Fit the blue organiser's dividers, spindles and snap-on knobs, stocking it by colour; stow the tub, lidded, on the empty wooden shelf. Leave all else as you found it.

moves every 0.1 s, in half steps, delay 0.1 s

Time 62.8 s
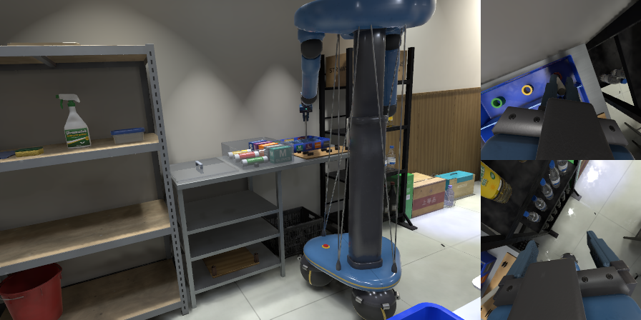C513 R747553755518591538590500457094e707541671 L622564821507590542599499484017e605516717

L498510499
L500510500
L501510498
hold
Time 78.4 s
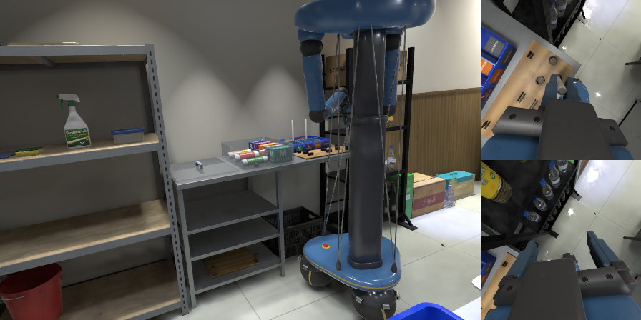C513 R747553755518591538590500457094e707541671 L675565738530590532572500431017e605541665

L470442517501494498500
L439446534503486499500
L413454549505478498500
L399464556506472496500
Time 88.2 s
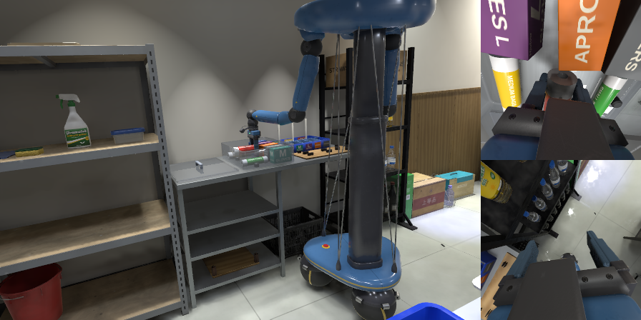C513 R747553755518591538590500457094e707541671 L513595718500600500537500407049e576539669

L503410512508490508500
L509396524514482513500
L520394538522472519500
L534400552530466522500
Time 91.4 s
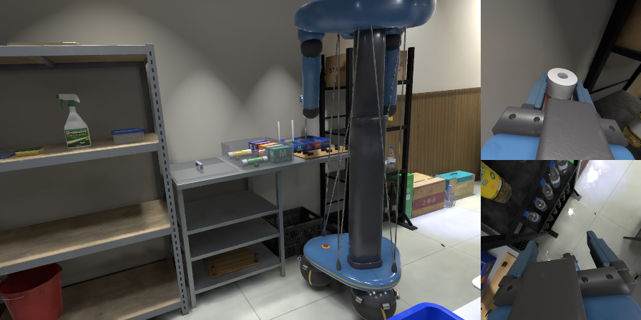C513 R747553755518591538590500457094e707541671 L622521821516500599599500484049e600536686

L497512501499500502500
L496526500
L496534498
L498538499
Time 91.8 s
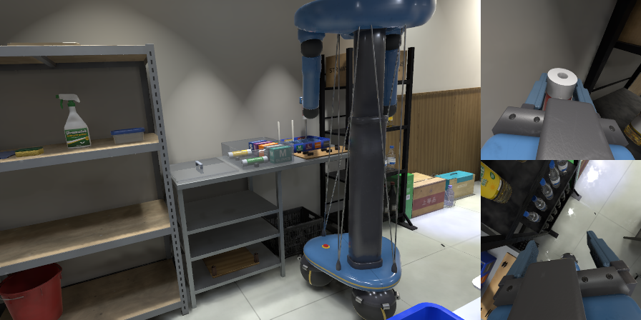C513 R747553755518591538590500457094e707541671 L621525821516500599599500484049e600536685

L498558499
L501580498
L501594498
L500598500
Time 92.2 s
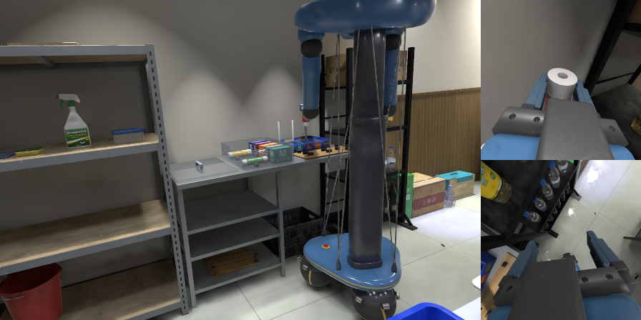C513 R747553755518591538590500457094e707541671 L621542821516500599599500484049e599537684

L500600500
L500596500
L499580497
L498558499
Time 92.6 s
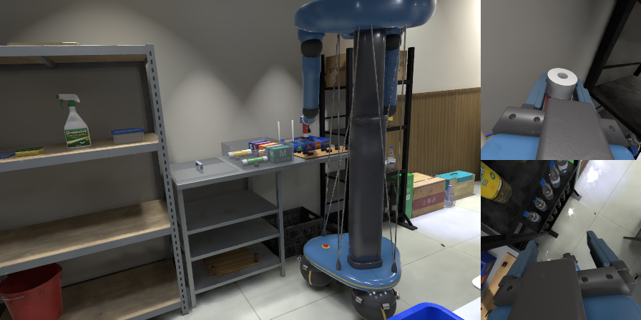C513 R747553755518591538590500457094e707541671 L621563821516500599599500484049e600535689

L500542500
L500526500498500499519
L501514498
hold
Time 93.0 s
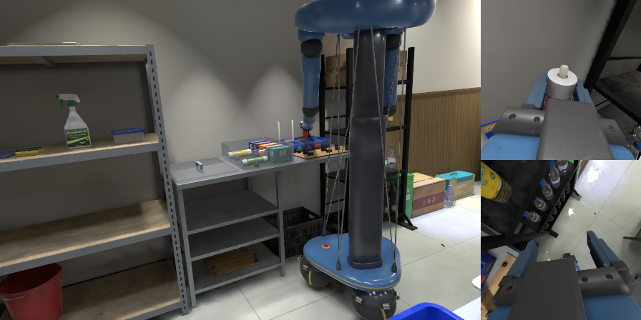C513 R747553755518591538590500457094e707541671 L621570821516501599599500484049e601533692

L500500500
hold
hold
hold
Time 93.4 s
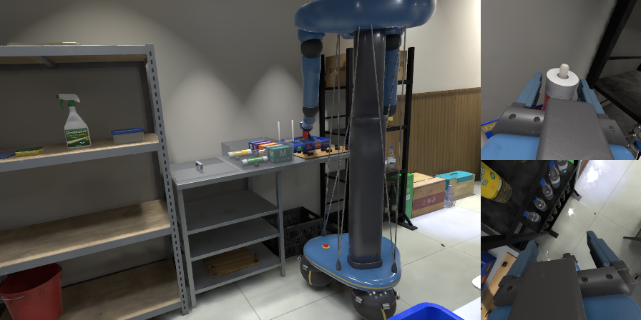C513 R747553755518591538590500457094e707541671 L621570821516501599599500484068e601533693

hold
L495484476
L491470452
L481462435498498504500
L468460429496496509500
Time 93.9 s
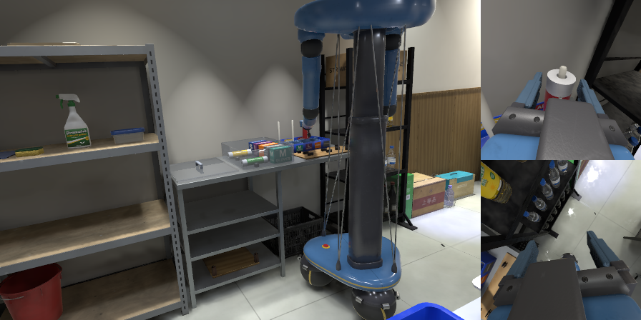C513 R747553755518591538590500457094e707541671 L619564813516502599599501484068e599538679

L443472431488492521500
L423482437484488532500
L411490445475490541500
L406496450468492547497
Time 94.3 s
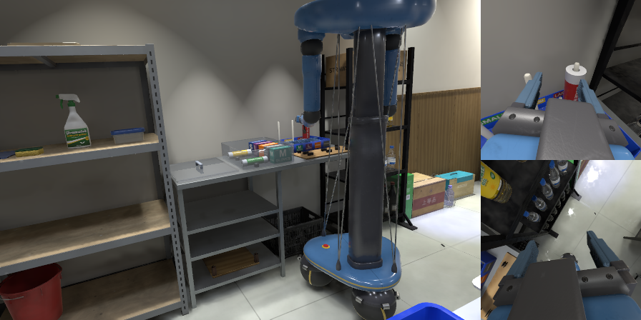C513 R747553755518591538590500457094e707541671 L604560798506518598597521490068e595542661

L403496452463494549500
L394496453459496547500
L390498451455498546500
L389498450454500543500
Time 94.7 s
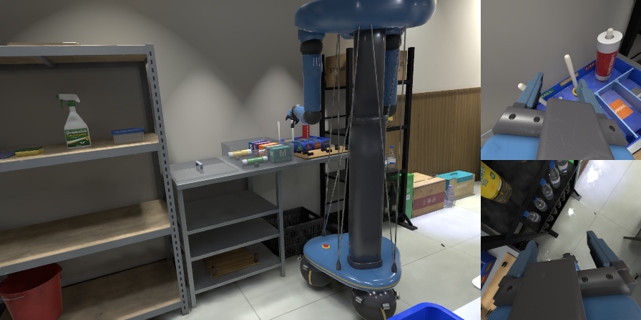C513 R747553755518591538590500457094e707541671 L585560788495543590587547483065e595542656

L387498450452502540500
L387500450450506534500
L385504449448508529500
L385508449447512525500
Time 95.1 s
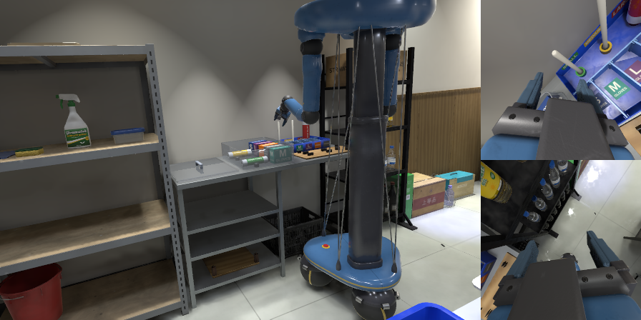C513 R747553755518591538590500457094e707541671 L557560774481573566569558456065e592542663

L388514448448516518500
L390520447447518511500
L392528448447520505500
L394536448450524500500
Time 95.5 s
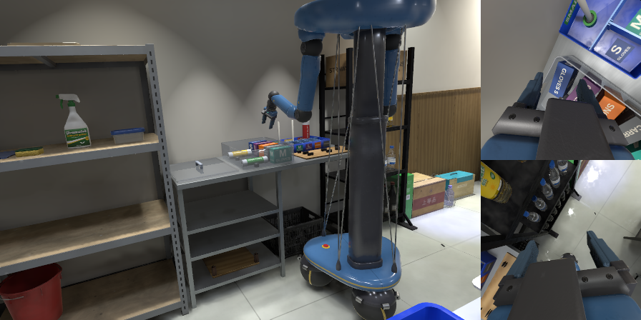C513 R747553755518591538590500457094e707541671 L537564764480589540557544431065e586540672

L399546451453528492500
L407554452457530488500
L413562455464526486500
L419570462473518486500
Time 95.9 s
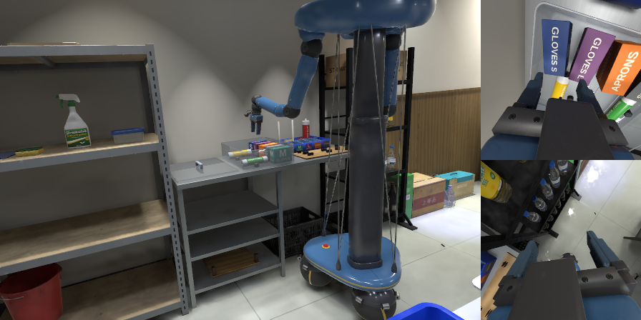C513 R747553755518591538590500457094e707541671 L515575752492599511542513410065e571534684

L432566470483508488500
L451556478492502494500
L473534488
hold
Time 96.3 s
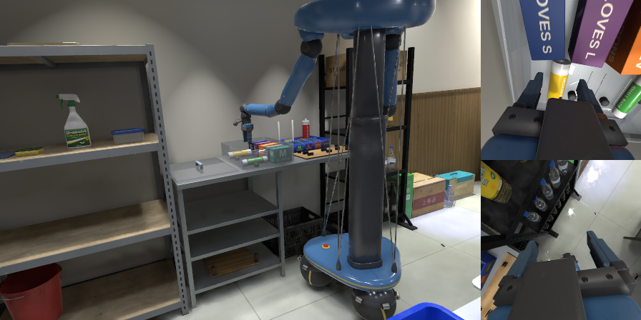C513 R747553755518591538590500457094e707541671 L502589746501600500536500407065e559527690

hold
hold
hold
hold
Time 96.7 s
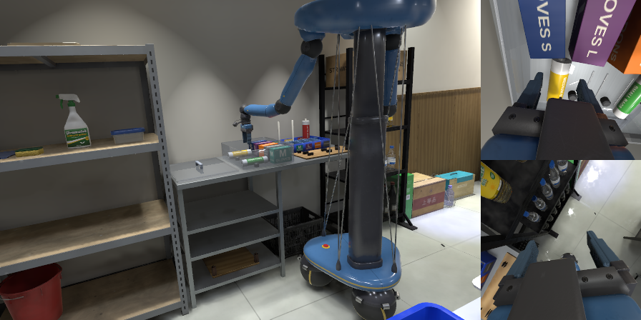C513 R747553755518591538590500457094e707541671 L502589746500600500537500407065e559527690

L497500501
L499502502
L499500502
hold
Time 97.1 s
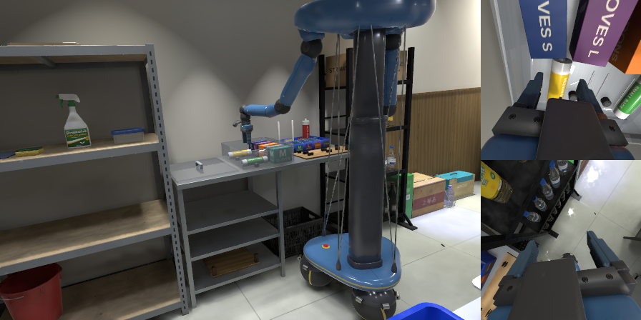C513 R747553755518591538590500457094e707541671 L502589746500600500537500407065e559527690

hold
hold
L500522500
L500544500
L502554501
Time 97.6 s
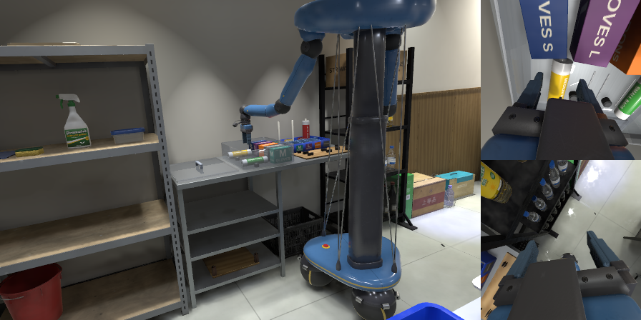C513 R747553755518591538590500457094e707541671 L502591746500600500537500407065e558526690

L502554501
L501554498
L501550498
L500536500500500500500
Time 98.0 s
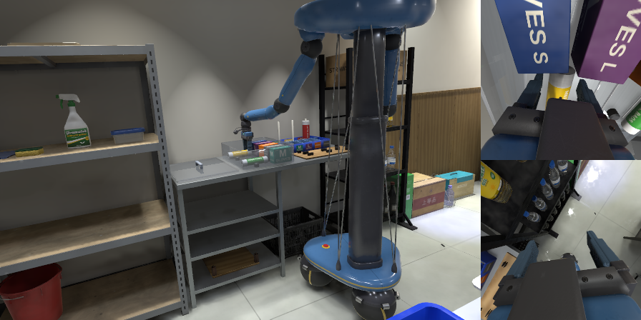C513 R747553755518591538590500457094e707541671 L502605746500600500537500407065e556524692

L500522500
L500510500
hold
hold
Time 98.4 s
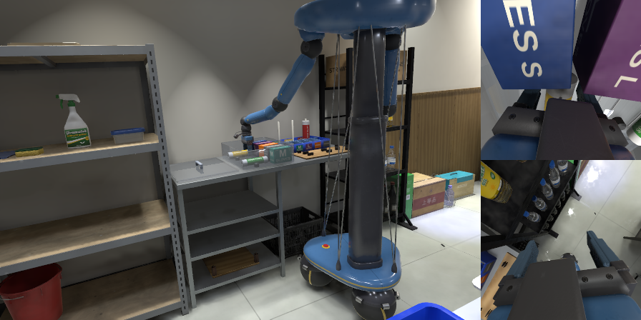C513 R747553755518591538590500457094e707541671 L502609746500600500537500407065e555523694

L500500500500500500475
hold
hold
hold
hold
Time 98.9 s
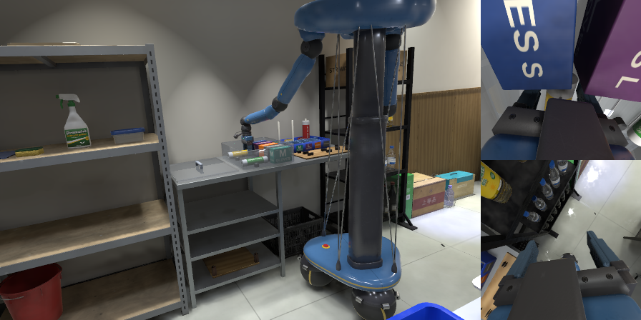C513 R747553755518591538590500457094e707541671 L502609747500600500537500407060e555523694

hold
hold
hold
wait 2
L501498498
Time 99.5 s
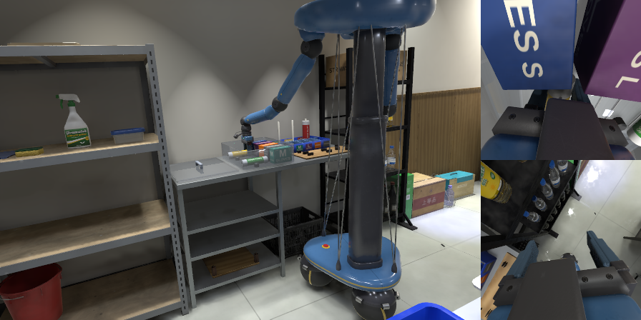C513 R747553755518591538590500457094e707541671 L502609747500600500537500407044e555523694

hold
hold
hold
L500476500
L500454500
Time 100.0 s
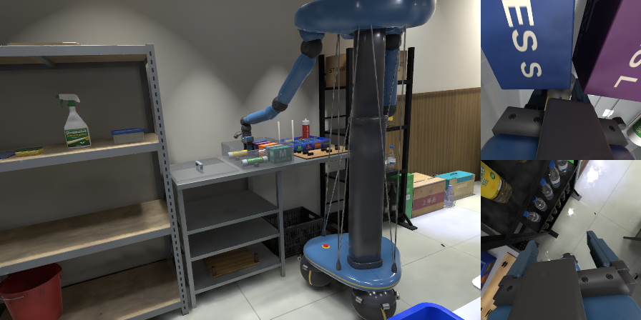C513 R747553755518591538590500457094e707541671 L502609746500600500537500407044e555523693

L501444498
L501442498
L500438500
L504434502501498503500
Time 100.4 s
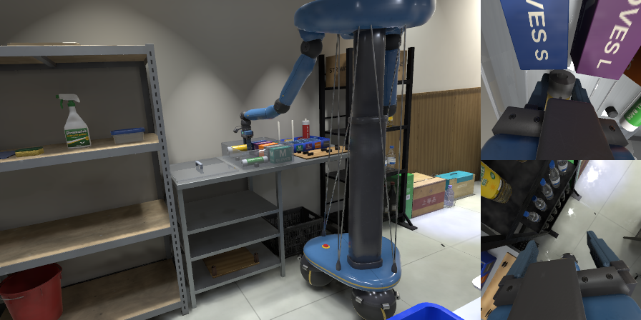C513 R747553755518591538590500457094e707541671 L502598746500600500537500407044e558526691

L515418505506490507500
L527404508513482510500
L544402515524474515500
L557406525533468519500
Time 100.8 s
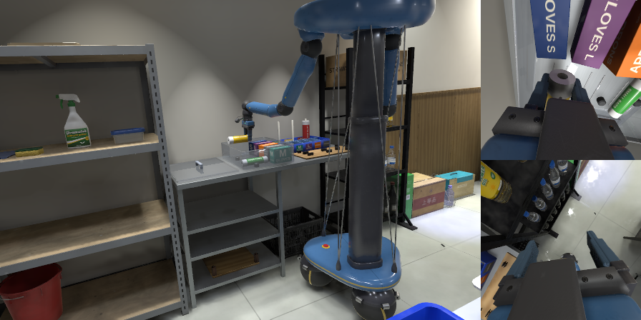C513 R747553755518591538590500457094e707541671 L505580747495600505543507410044e563530687

L564412533538466517500
L570418540543468512500
L575426549545472507500
L577428554547474503500
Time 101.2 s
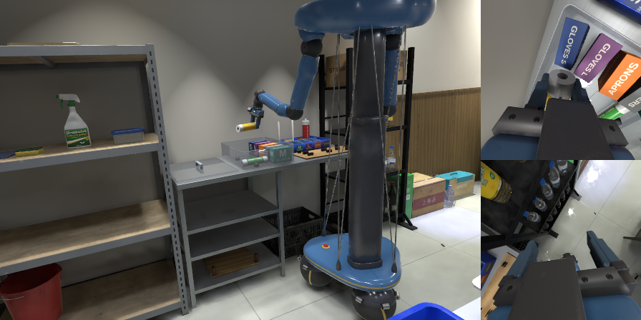C513 R747553755518591538590500457094e707541671 L518560754478593529561537429044e576537678

L579432555547478499500
L582434556548482495500
L583436559549486489500
L584438562550488485500
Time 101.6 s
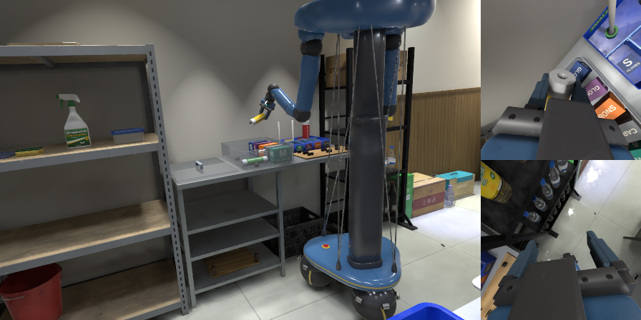C513 R747553755518591538590500457094e707541671 L536545766470578556571557458044e585540672

L585440564550490481500
L585442564550494476500
L586446567550496472500
L586452567550498467500
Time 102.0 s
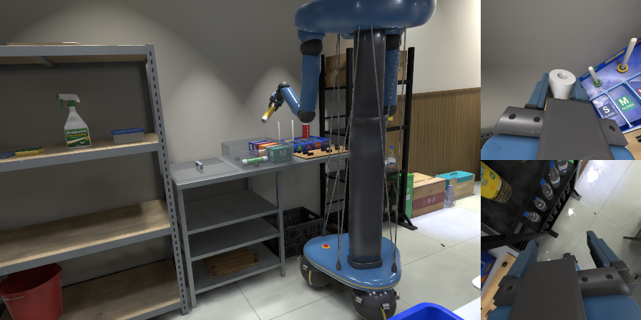C513 R747553755518591538590500457094e707541671 L555532780475556579582556486044e590541669

L585456564549500465500
L582460561548502462500
L579468559544506460500
L575476558542508460500
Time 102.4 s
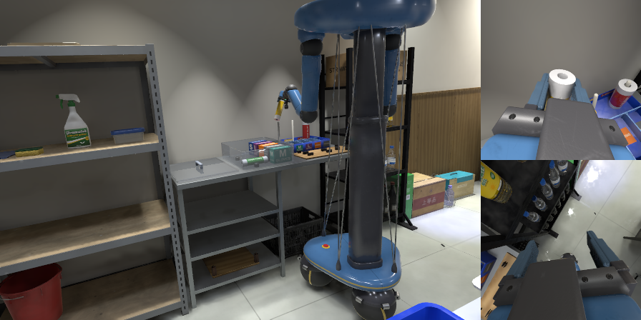C513 R747553755518591538590500457094e707541671 L574522795485528595594534504044e593541668

L572486554537510462500
L567498547530510467500
L545510531518508480500
L523518517507504490500
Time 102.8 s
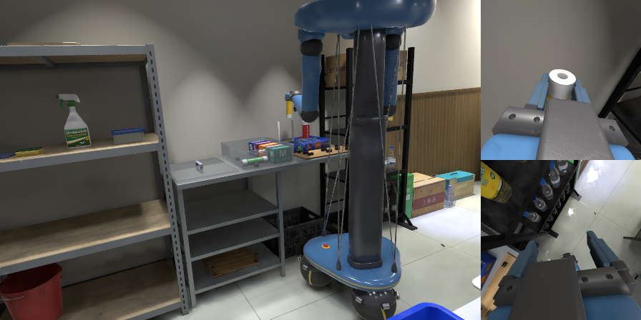C513 R747553755518591538590500457094e707541671 L590518807496503600600505503044e594540672

L506514505502502496500
hold
hold
hold
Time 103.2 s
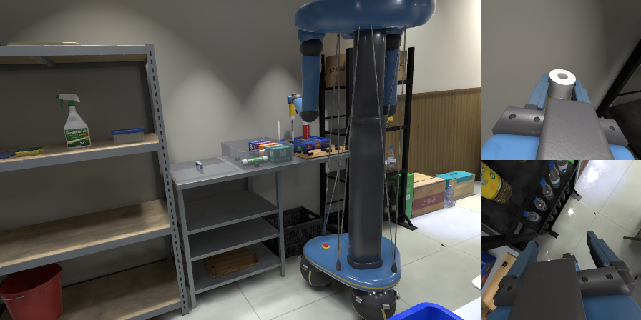C513 R747553755518591538590500457094e707541671 L592521809499500600600500501044e594540672

L501512503
L501526503
L499534502
L498542499
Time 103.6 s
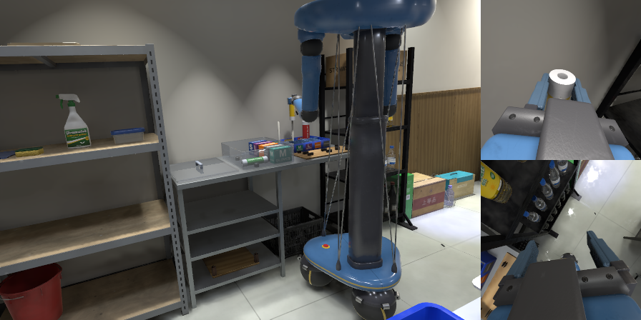C513 R747553755518591538590500457094e707541671 L593524809499500600600500501044e595540672

L500560500
L501580498
L501594498
L500600500
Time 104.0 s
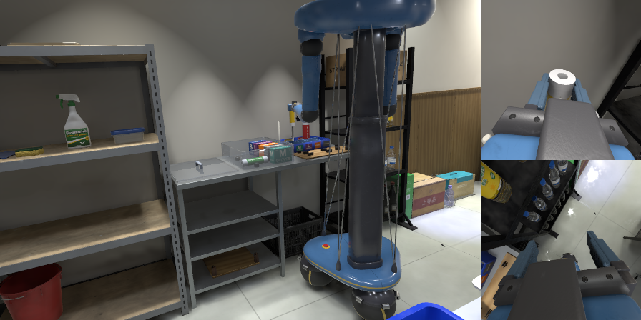C513 R747553755518591538590500457094e707541671 L592537809499500600600500501044e595541670

L500600500
L500594500
L501576498
L499556497
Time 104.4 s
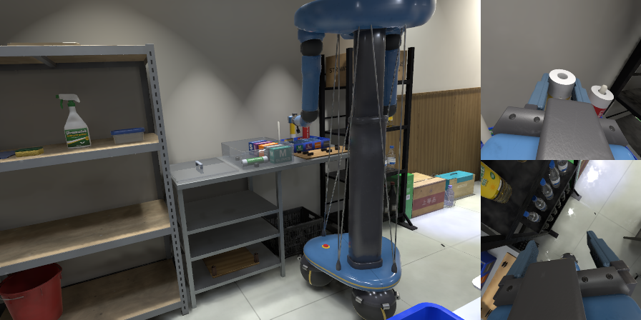C513 R747553755518591538590500457094e707541671 L593559809499500600600500501044e595540673

L500538500
L500528500499500502519
L500514500
hold
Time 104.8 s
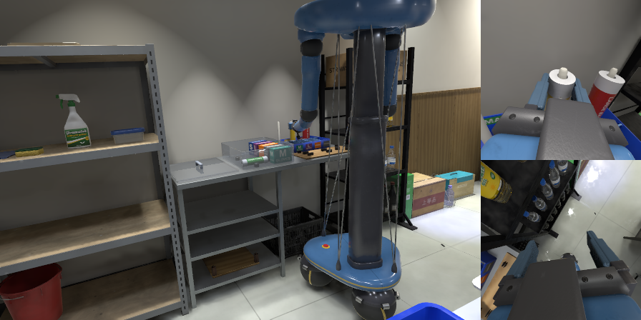C513 R747553755518591538590500457094e707541671 L592569809499500600600501501044e594539676

hold
hold
hold
hold
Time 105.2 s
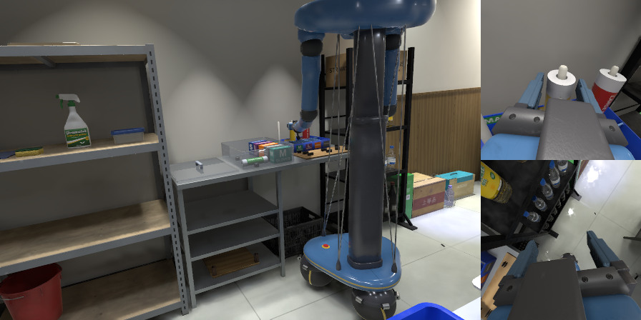C513 R747553755518591538590500457094e707541671 L592569809499500600600501501063e594539676

hold
L501484474
L498466445
L490458423496498505500
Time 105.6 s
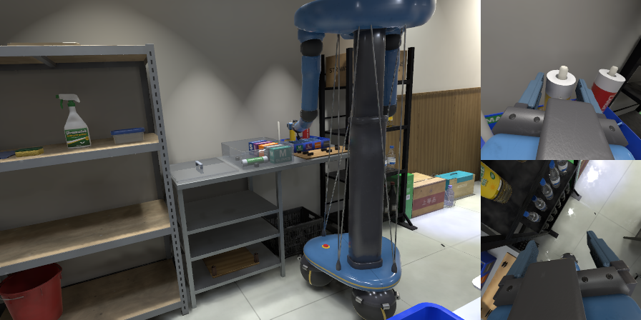C513 R747553755518591538590500457094e707541671 L592568807499500600600501501063e594540673

L477458415492494512500
L455470414482492525500
L435484419472490538500
L428496426464492545500
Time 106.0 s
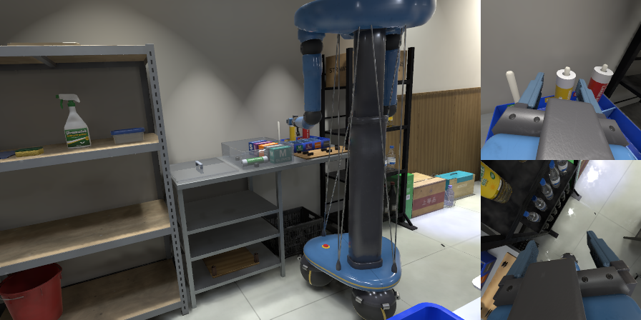C513 R747553755518591538590500457094e707541671 L587560789494508600599511505063e595542652

L426504434459492547497
L422508439458494545500
L418512437454496543500
L416516434452500540497
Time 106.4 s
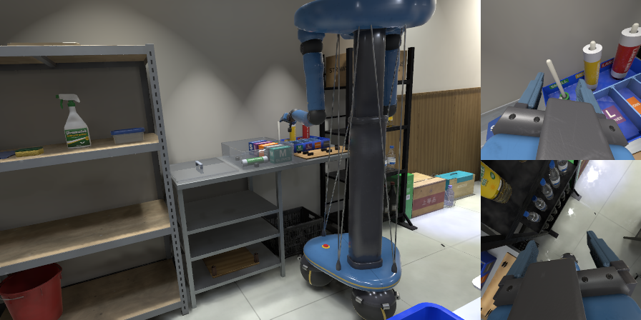C513 R747553755518591538590500457094e707541671 L572560774483533593589545501063e597541641

L412520432451502537500
L413524430448504534500
L412526428445506530500
L413528424443510525500
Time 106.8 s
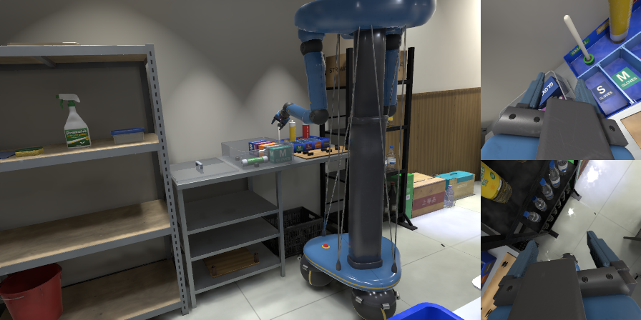C513 R747553755518591538590500457094e707541671 L554564758472559576574564478060e600541640

L416532419443514520500
L421536412442518513500
L427538404440522506500
L436538399443526501500
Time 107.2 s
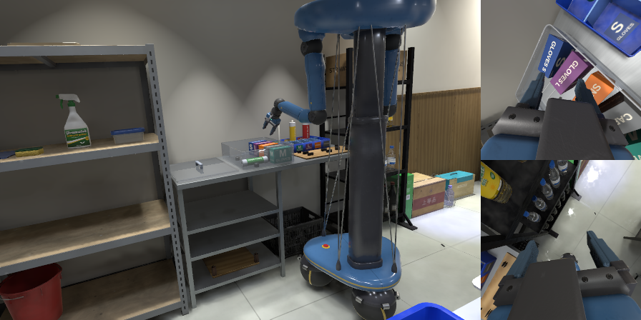C513 R747553755518591538590500457094e707541671 L534572737469584545558554439060e599542649

L444542394446530493500
L457542389450534484500
L472542387455534478500
L485540386465526476500
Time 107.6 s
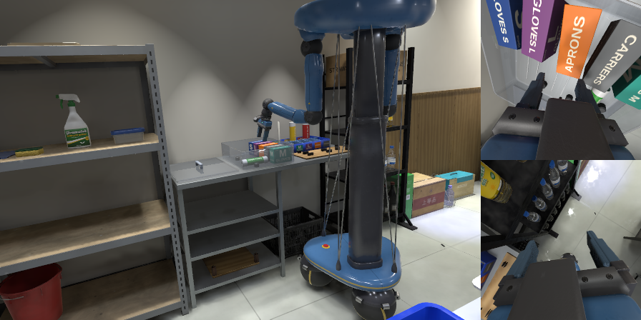C513 R747553755518591538590500457094e707541671 L525580717481596519545526414060e595542654

L496538386473518477500
L504532403483506484500
L508526427492496492500
L506514461497494497500
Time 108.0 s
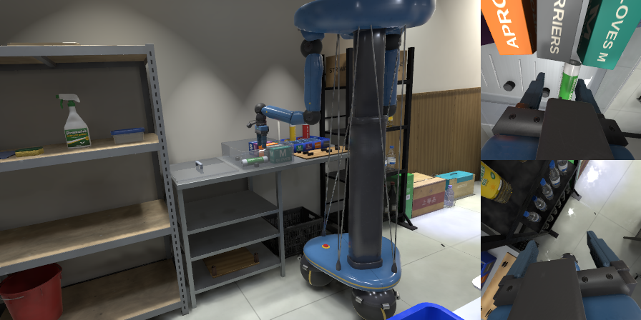C513 R747553755518591538590500457094e707541671 L524588693499600502535502406060e594542654

L500504489
hold
hold
hold
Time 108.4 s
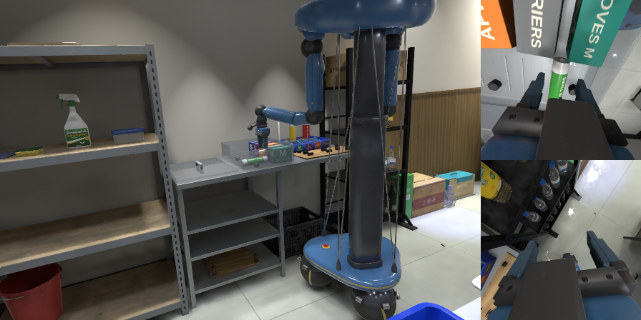C513 R747553755518591538590500457094e707541671 L525590688500600500537500407060e596542654

hold
L500522500
L500544500
L500554500
